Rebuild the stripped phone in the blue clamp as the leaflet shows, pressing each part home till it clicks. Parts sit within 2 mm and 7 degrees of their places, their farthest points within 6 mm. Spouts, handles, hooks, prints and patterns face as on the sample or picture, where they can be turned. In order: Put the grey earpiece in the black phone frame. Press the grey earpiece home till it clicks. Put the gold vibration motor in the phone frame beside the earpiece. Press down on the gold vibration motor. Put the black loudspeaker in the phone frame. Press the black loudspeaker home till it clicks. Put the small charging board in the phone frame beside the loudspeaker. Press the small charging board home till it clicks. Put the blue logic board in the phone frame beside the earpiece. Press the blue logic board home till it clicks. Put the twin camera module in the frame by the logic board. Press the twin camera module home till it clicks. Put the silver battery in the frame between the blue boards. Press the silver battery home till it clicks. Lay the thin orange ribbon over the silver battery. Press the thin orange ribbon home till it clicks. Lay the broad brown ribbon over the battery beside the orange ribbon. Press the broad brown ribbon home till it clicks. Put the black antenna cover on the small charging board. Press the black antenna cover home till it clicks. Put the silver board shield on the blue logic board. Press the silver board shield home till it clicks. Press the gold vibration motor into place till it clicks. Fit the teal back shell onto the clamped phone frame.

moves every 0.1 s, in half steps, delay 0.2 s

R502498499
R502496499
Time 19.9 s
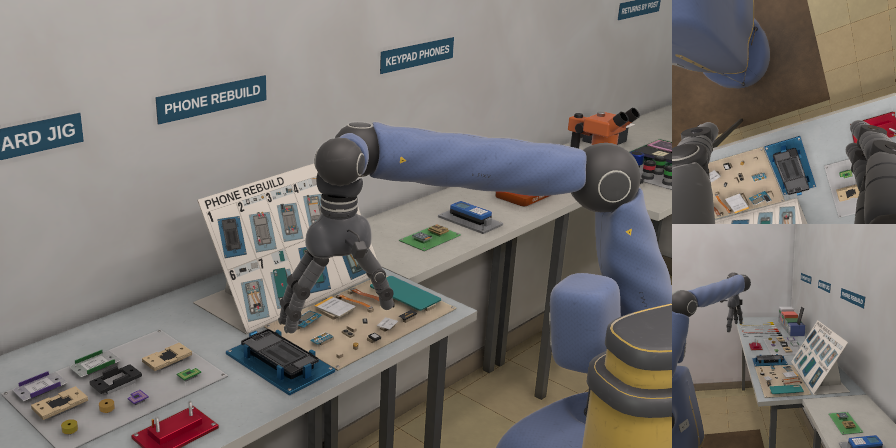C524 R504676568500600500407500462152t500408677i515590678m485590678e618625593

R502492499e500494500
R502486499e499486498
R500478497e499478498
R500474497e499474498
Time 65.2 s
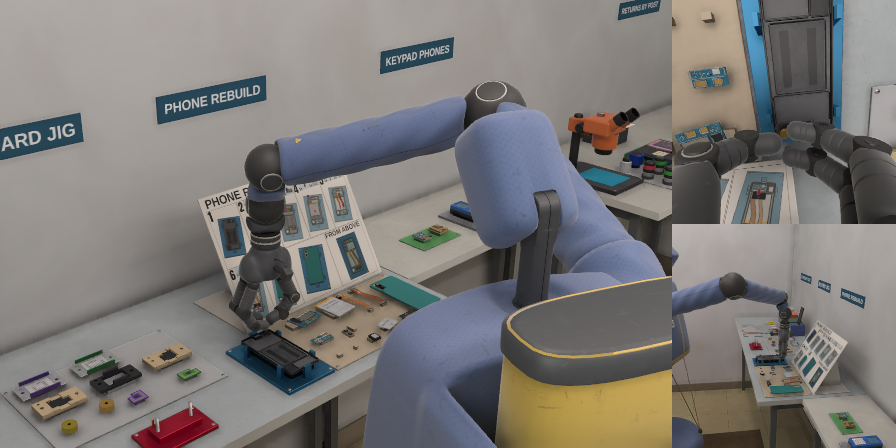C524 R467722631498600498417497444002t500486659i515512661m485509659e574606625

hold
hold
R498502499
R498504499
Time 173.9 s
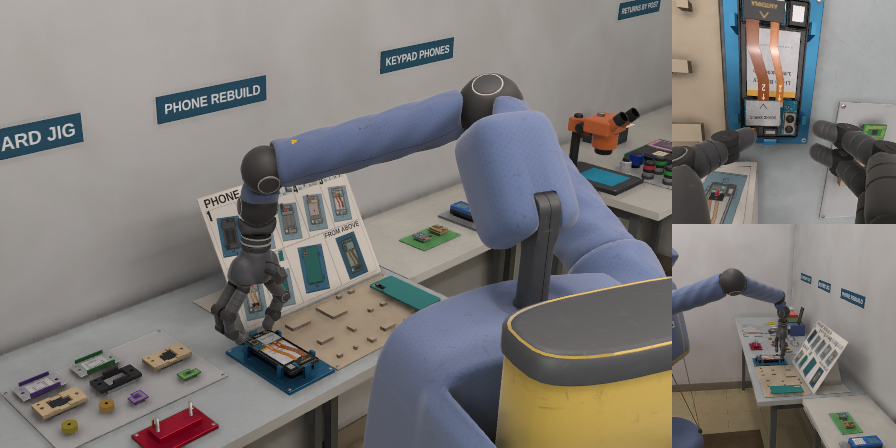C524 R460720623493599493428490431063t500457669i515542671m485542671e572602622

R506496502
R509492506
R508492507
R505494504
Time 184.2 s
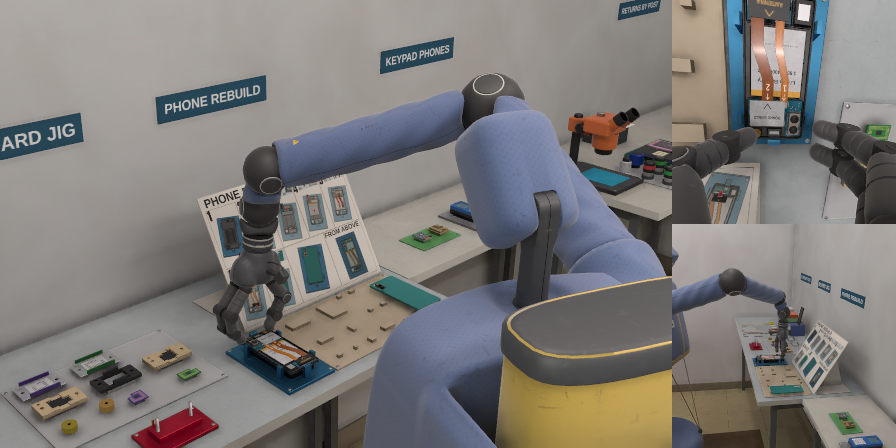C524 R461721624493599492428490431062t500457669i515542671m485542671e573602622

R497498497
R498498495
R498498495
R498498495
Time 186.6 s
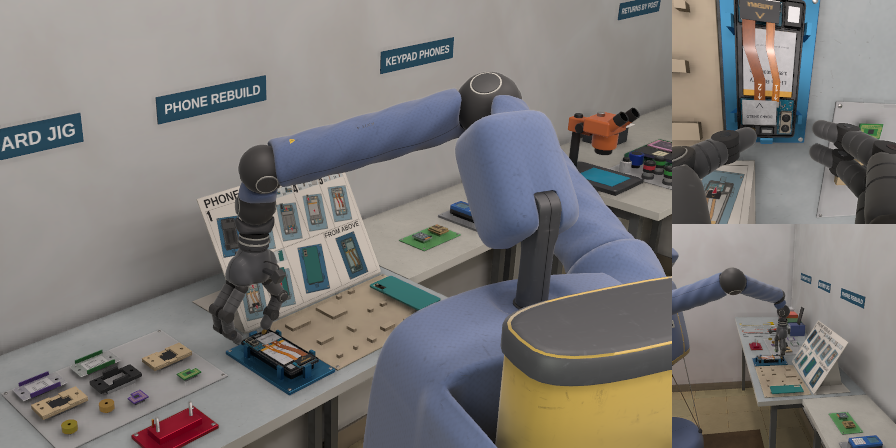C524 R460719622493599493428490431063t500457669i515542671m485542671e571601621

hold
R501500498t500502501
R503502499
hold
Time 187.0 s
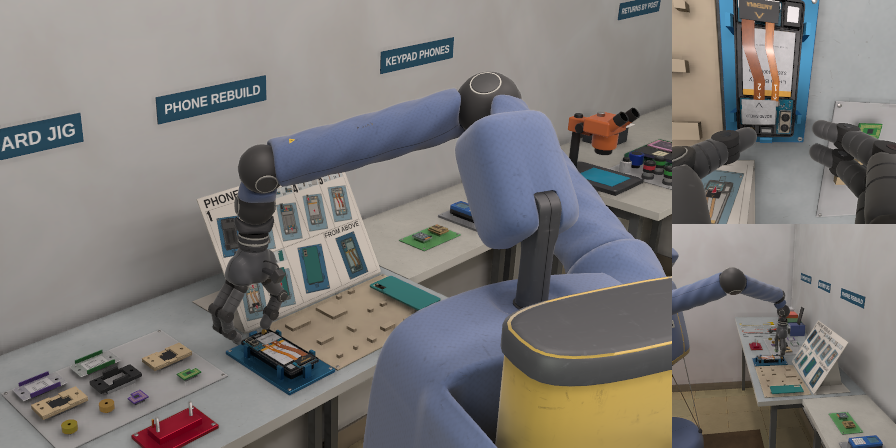C524 R459719622493599493428490431062t500457669i515542671m485542671e571601621

R501502498
R501502498t500503499
R501502498
R501500498
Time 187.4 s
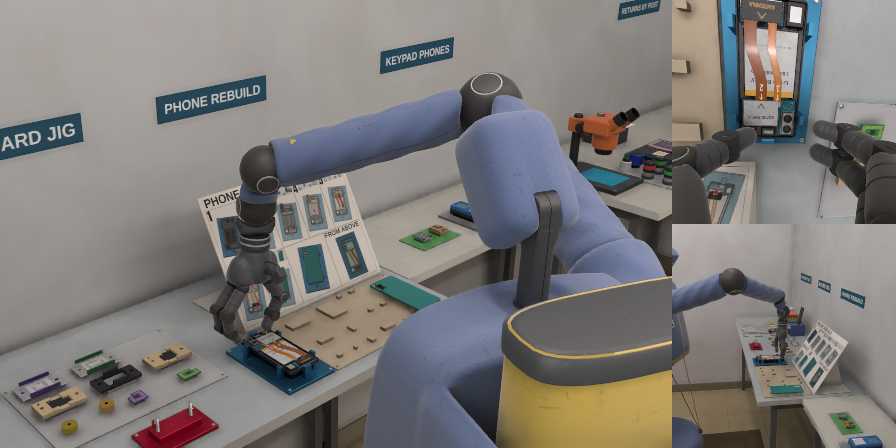C524 R460720623493599493428490431063t500456670i515542671m485542671e572601622

R501500498
R503500499
R502498501
R503496503
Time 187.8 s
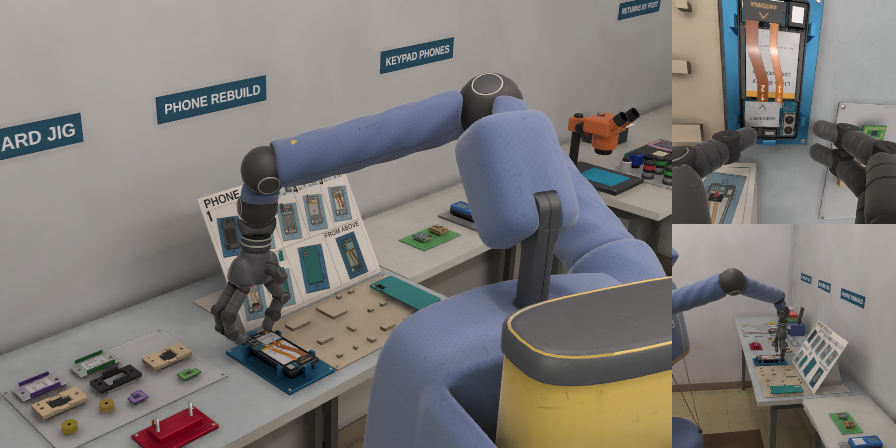C524 R461720623493599493428490431062t500457669i515542671m485542671e572602622

R505494504
R508492507t500499500
R510492508t500498500
R505494504
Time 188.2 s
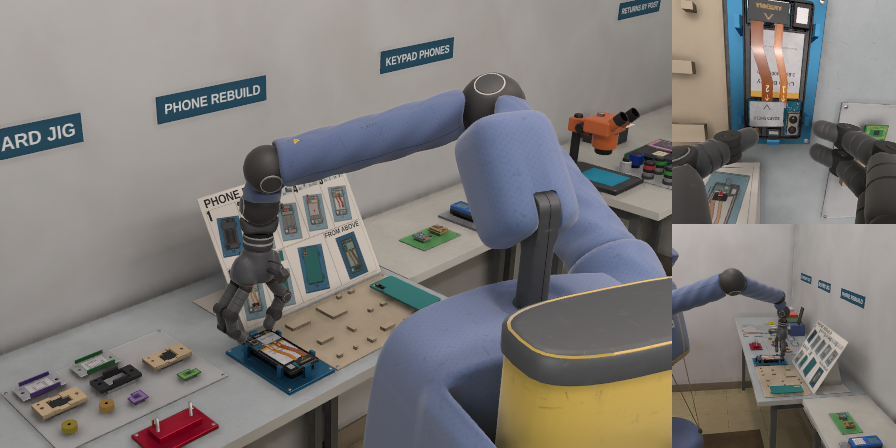C524 R462720624493599492428490431060t500459669i515542671m485542671e574601622

R500496500
hold
hold
R512498487
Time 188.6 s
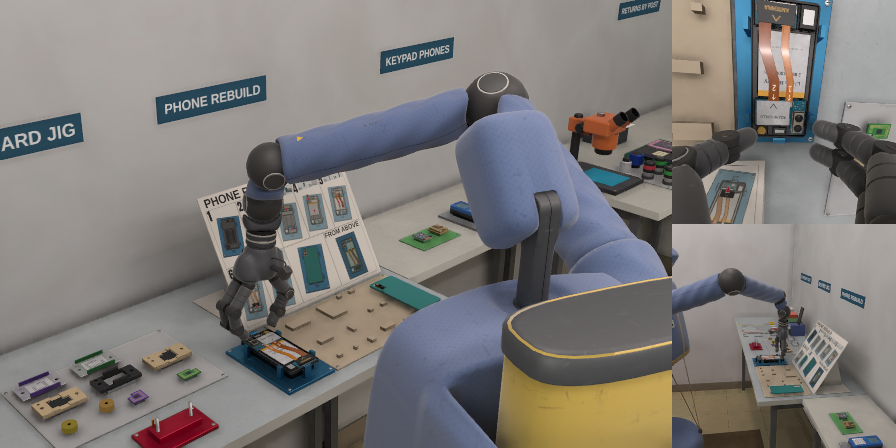C524 R463719625493599492428489431062t500457669i515542671m485542671e575601623

R524496477
R539494468e534494507
R546496461e540492508
R541496463
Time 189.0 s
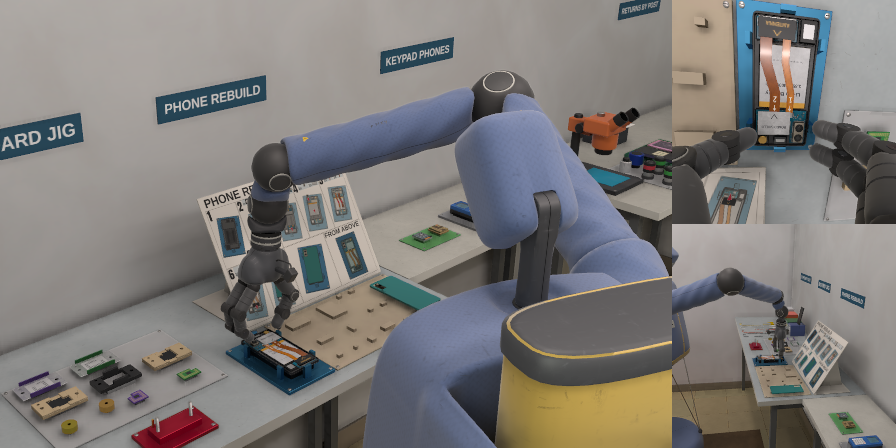C524 R466719622493599493428490431062t500457669i515542671m485542671e577601623

R530498473
R514498486
R504498495
hold
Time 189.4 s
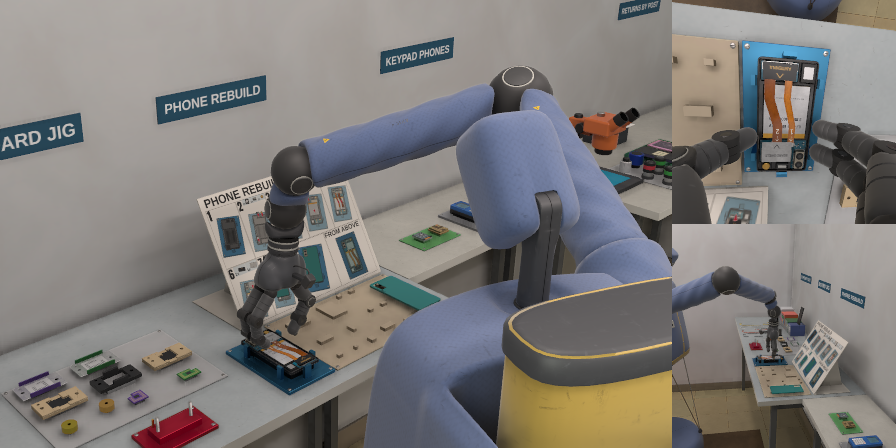C524 R474718616492599493428490431062t500457669i515542671m485542671e585599625

hold
R487498505
R475500514
R459500522
R449500529
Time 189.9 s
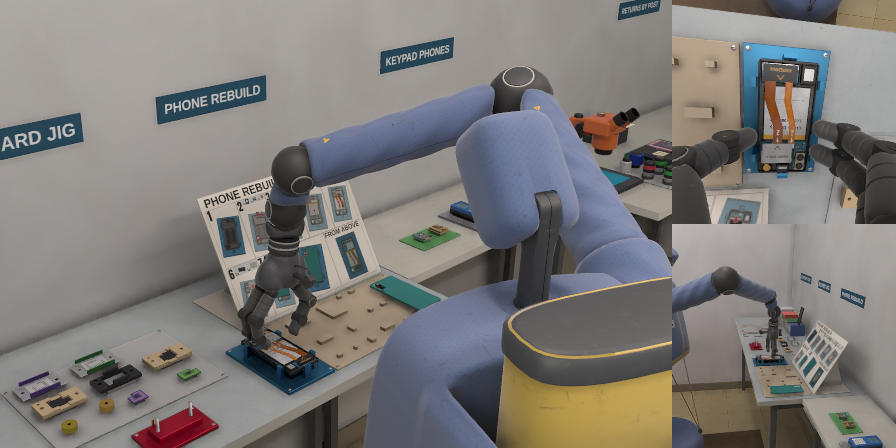C524 R474718616493599492428489431062t500457669i515542671m485542671e585599625

R453502526e453508489
R461504521
R478504511
R493506501
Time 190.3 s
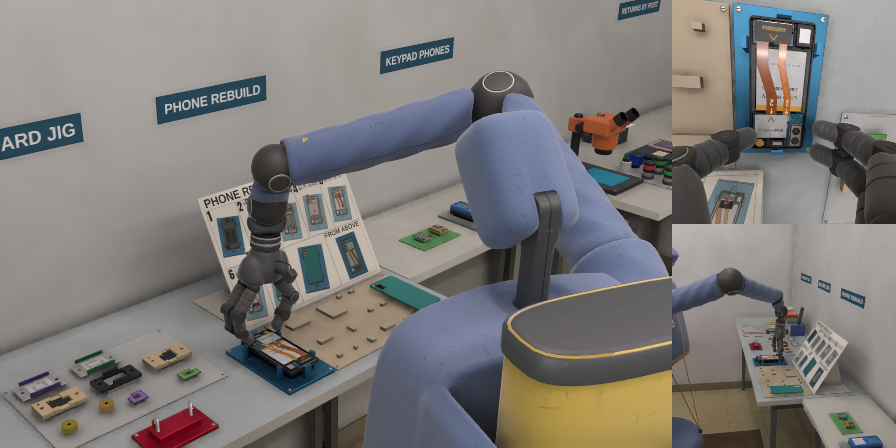C524 R464719622493599492428489431062t500457669i515542671m485542671e576601623

hold
hold
R500500496
R498500495
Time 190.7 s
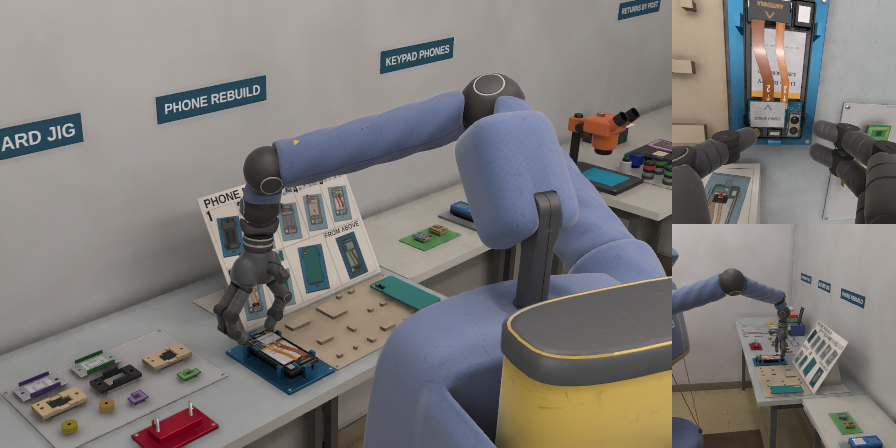C524 R462721624493599492428490431062t500457669i515542671m485542671e573602622

R497500497
R497498497
R497498497
R496500494
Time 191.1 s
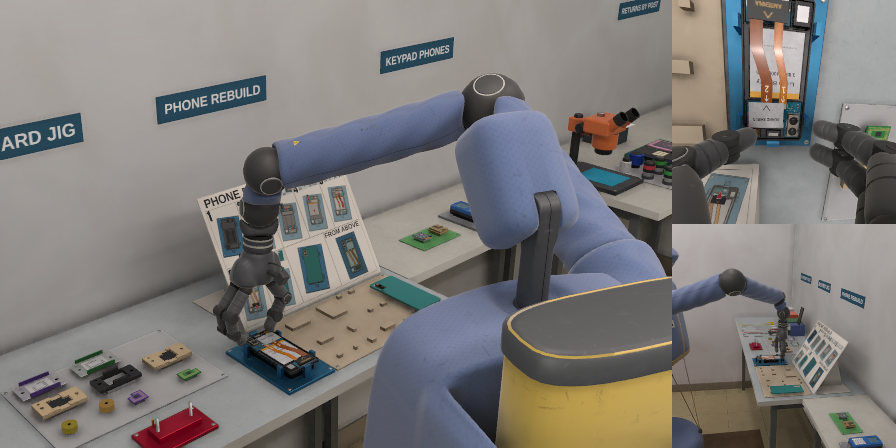C524 R461721624493599492428490431062t500457669i515542671m485542671e573602622

hold
R496500494
R496498494
R496498494
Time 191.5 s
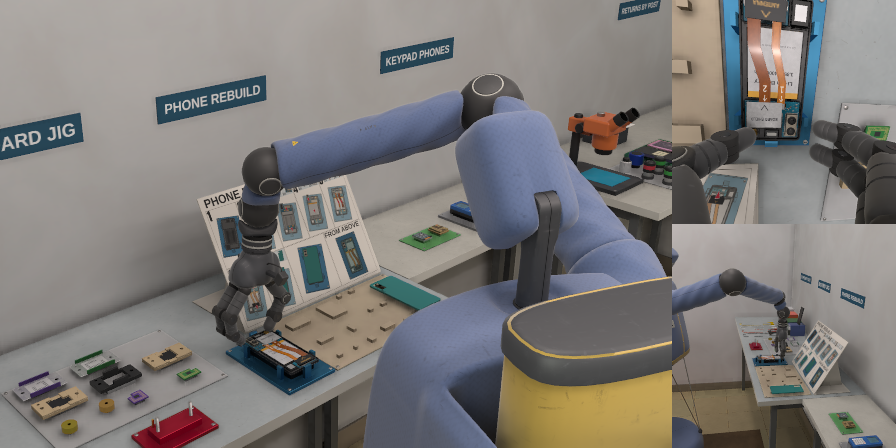C524 R461721623493599493428490431063t500456669i515542671m485542671e572602622

Rt500503500
R497496497
R497494497t500504500
Rt500505500
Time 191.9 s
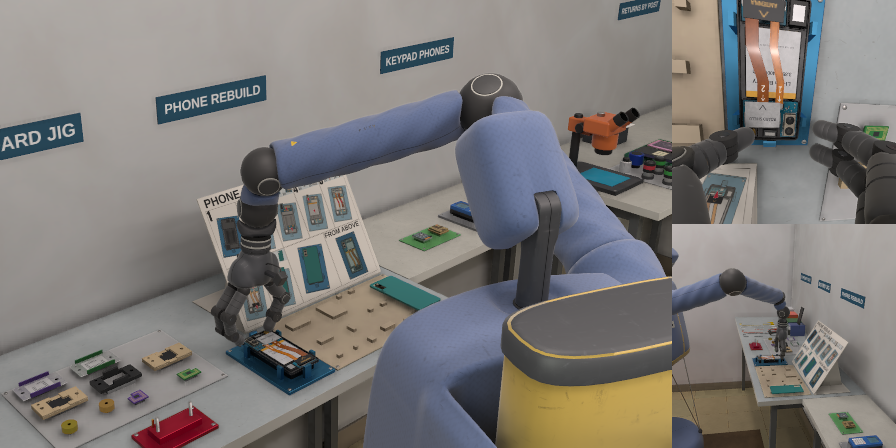C524 R461721623493599493428490431065t500455670i515542671m485542671e572602622

R498494495t500505499
R496492494t500506499
hold
R496494494
R498496495t500499500
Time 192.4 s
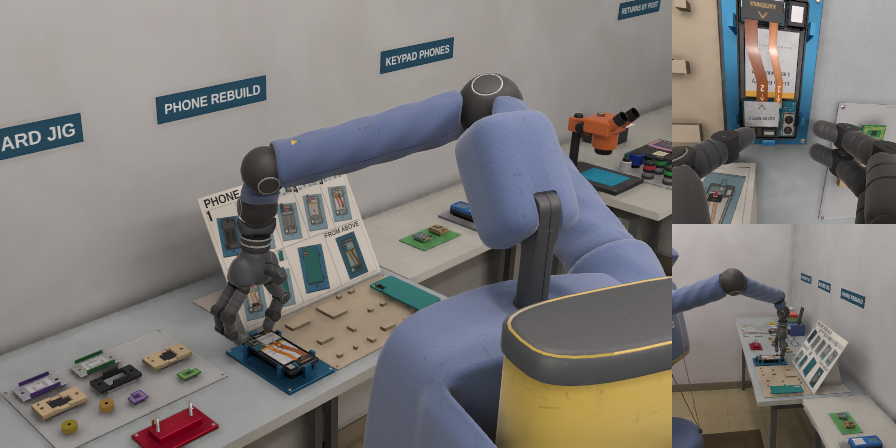C524 R460720622493599492428490431062t500457670i515542671m485542671e572602622

R497496497
R495496496t500497500
hold
R496498494
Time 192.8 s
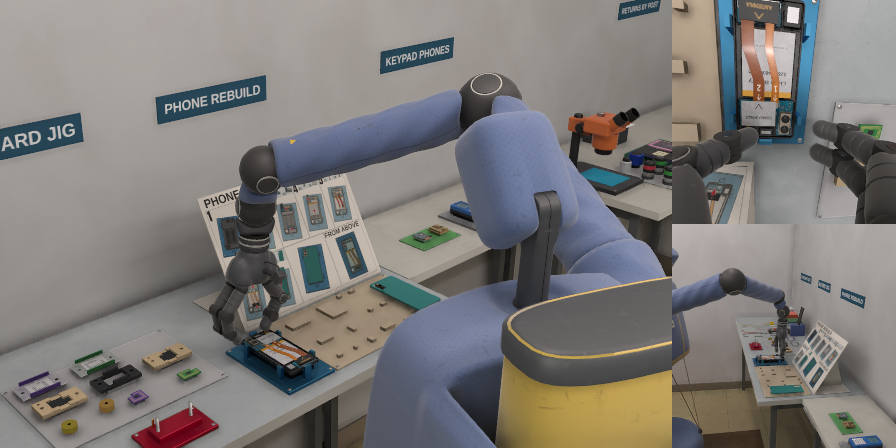C524 R460720622493599492428490431061t500458669i515542671m485542671e572602622

hold
R496496494
hold
R495498496
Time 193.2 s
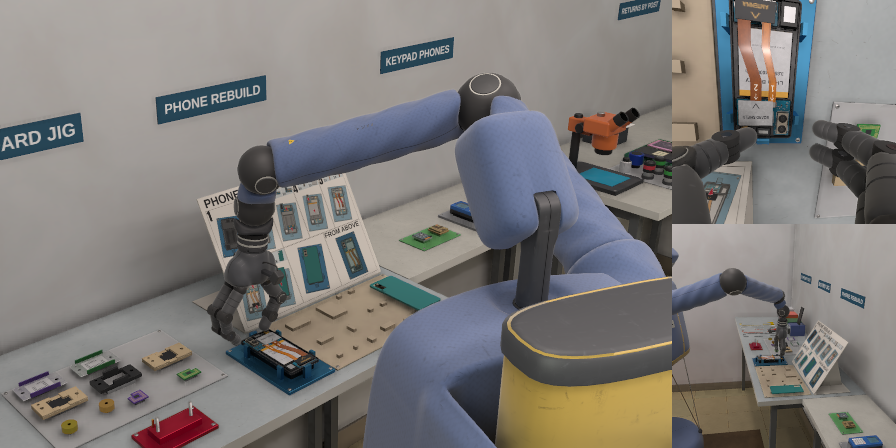C524 R459719621493599492428490431062t500457669i515542671m485542671e571602621

R495498496
R496498494
hold
R498498495
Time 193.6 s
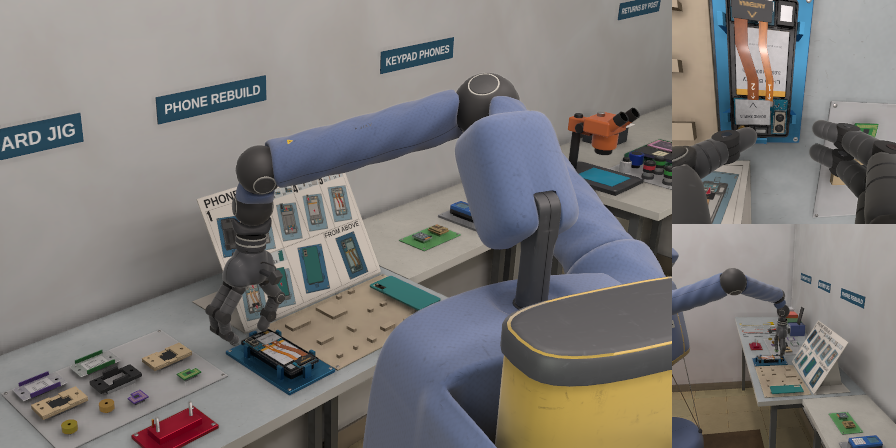C524 R458719621493599492428490431062t500457669i515542671m485542671e570602621

R498496495
R496494494
hold
R499494497
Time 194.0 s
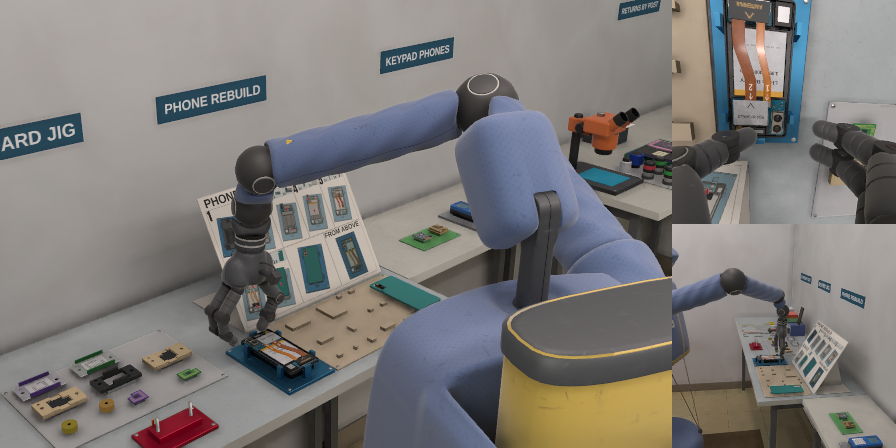C524 R458719620493599492428490431062t500457669i515542671m485542671e570602621

R499490497
R499488497
R499490497
hold
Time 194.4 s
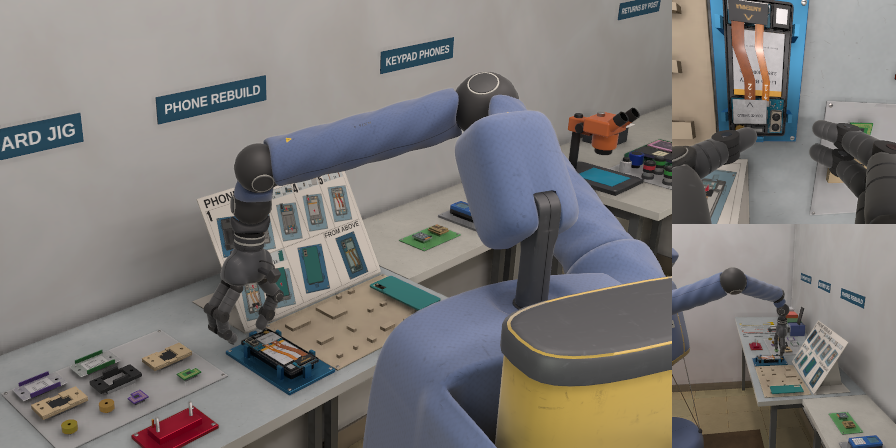C524 R458718620493599492428490431062t500457669i515542671m485542671e570601621

R499496497
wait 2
R503498503
R510498508
R514498512
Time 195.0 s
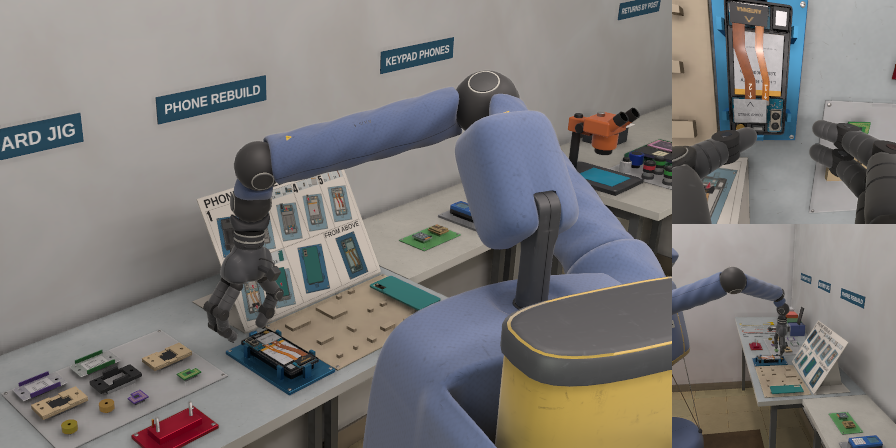C524 R458717620493599492428490431062t500457669i515542671m485542671e570600621

R518498514e512498503
R516498513
R511496509
R505498504
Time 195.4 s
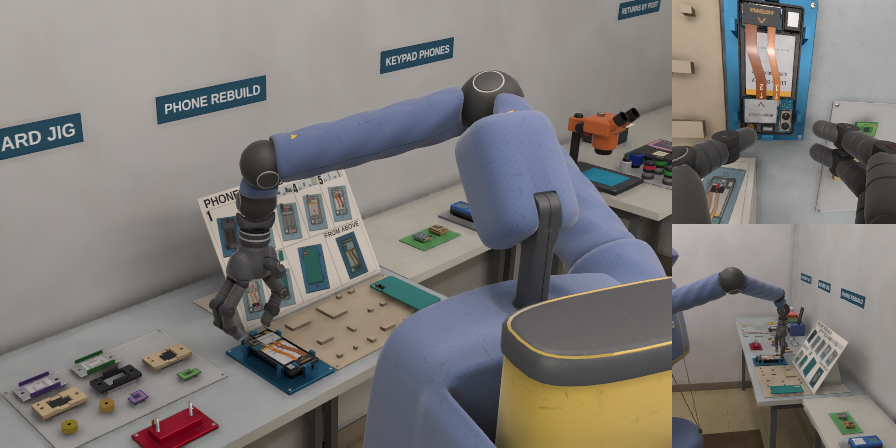C524 R461717623493599492428490431062t500457669i515542671m485542671e573600621

hold
hold
hold
R498506495
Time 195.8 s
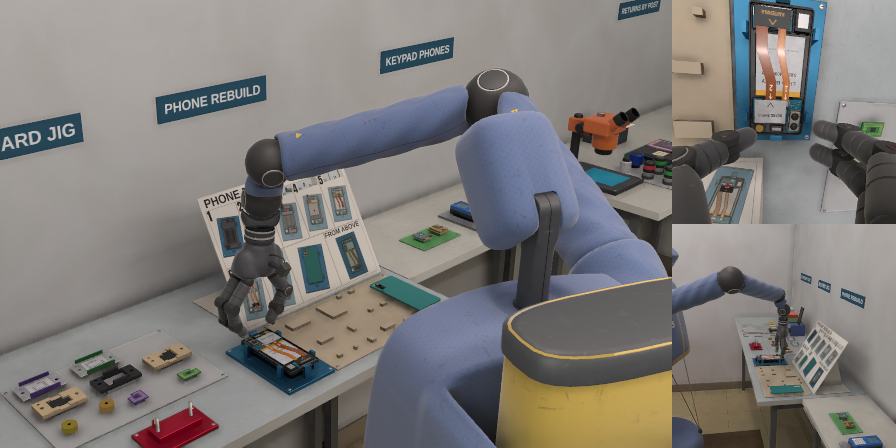C524 R462717624493599492428489431062t500457669i515542671m485542671e574600622

R496514494
R496516494
R499510497
R499506497
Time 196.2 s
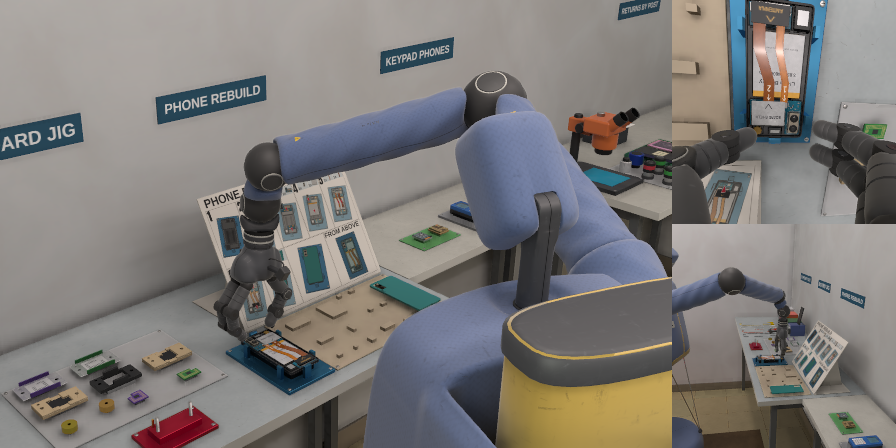C524 R462720624493599492428490431062t500457669i515542671m485542671e573601622

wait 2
R499498497
R497500497
hold
R498498495
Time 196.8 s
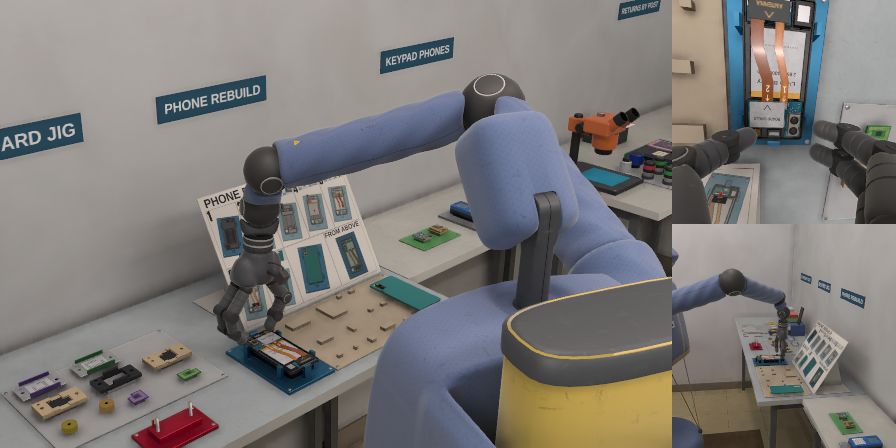C524 R462721624493599492428490431062t500457669i515542671m485542671e573602622

R498500495
R496500494
hold
R495500496t500501500
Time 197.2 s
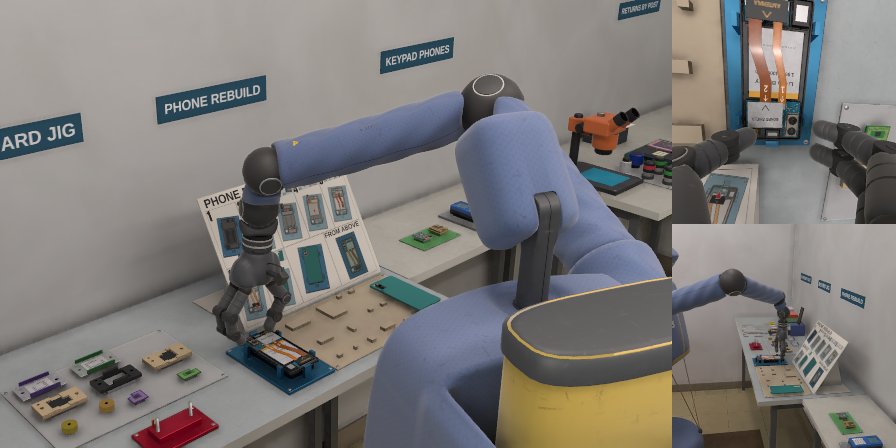C524 R461721623493599493428490431063t500457669i515542671m485542671e573602622

R496500494t500502500
R496498494
Rt500503500
R497496497t500504500
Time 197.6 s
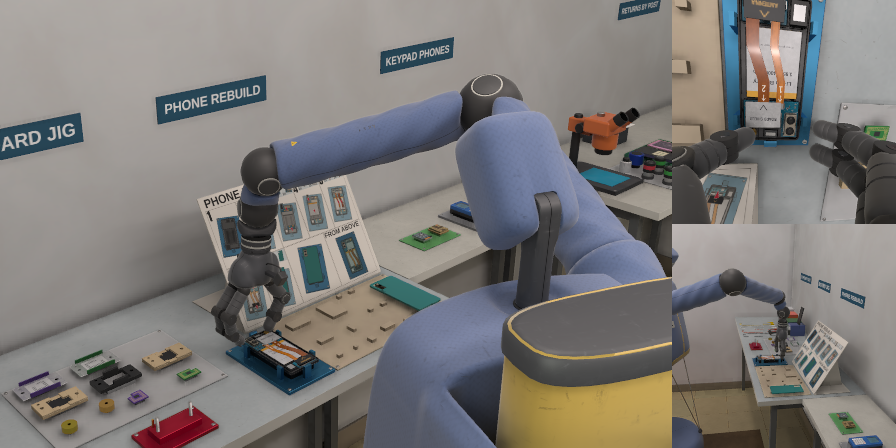C524 R461721623493600493428490431064t500455669i515542671m485542671e572602622

R497494497
R498494495t500505499
R496494494t500506499
R496492494
R496492494t500507498
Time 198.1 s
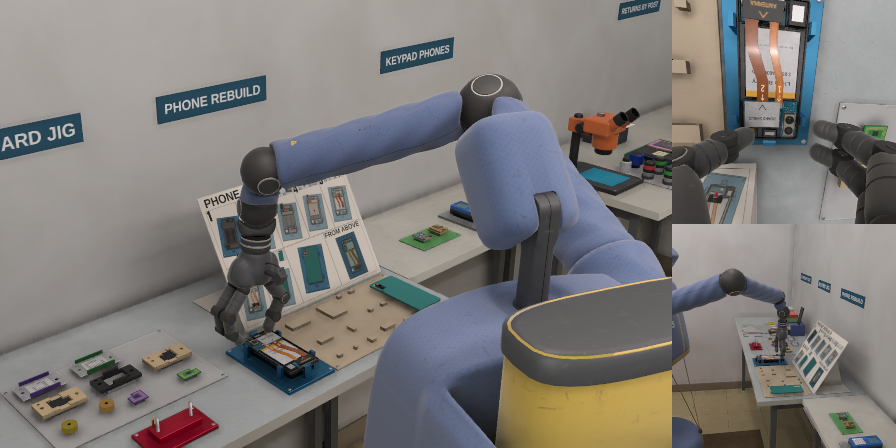C524 R460721623493599493428490431065t500454670i515542671m485542671e572602622

R494492493t500508498
Rt500500499
Rt500497501
hold
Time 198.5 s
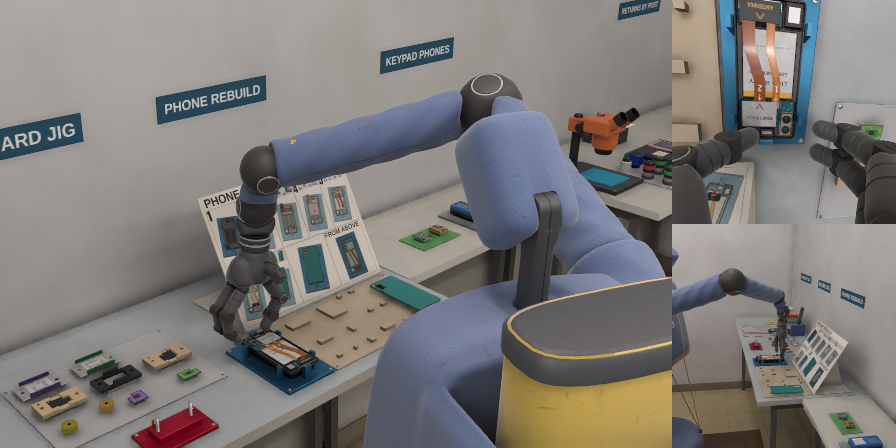C524 R460720622493599493428490431059t500460669i515542671m485542671e572602622

hold
Rt500499500
R499496497
R500496500
R503496503
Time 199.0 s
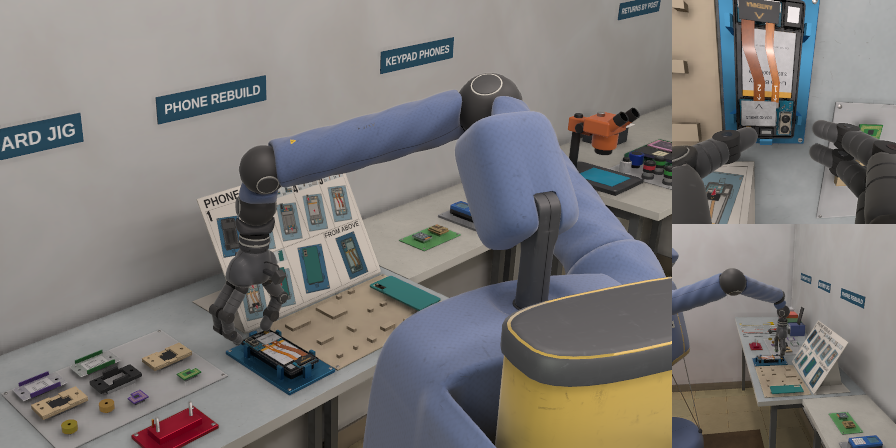C524 R460720622493599492428490431062t500457670i515542671m485542671e572602622

R509496506
R511496509
R510498508
R509500506
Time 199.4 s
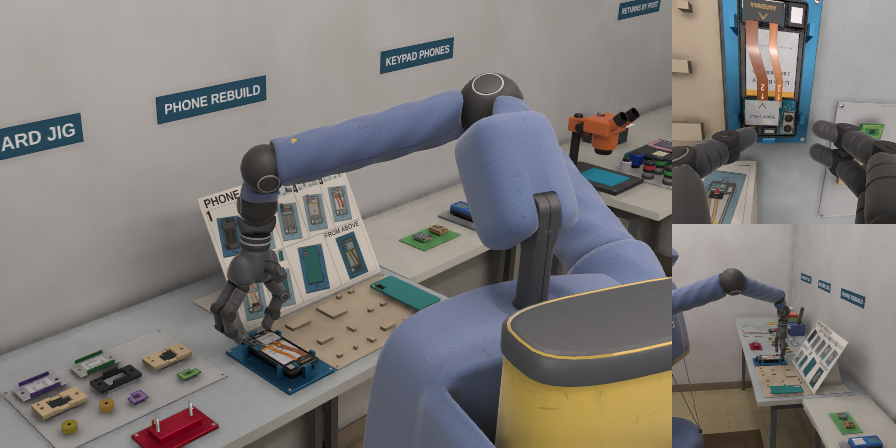C524 R461719623493599492428490431062t500457669i515542671m485542671e573602622

hold
R500498500
hold
hold
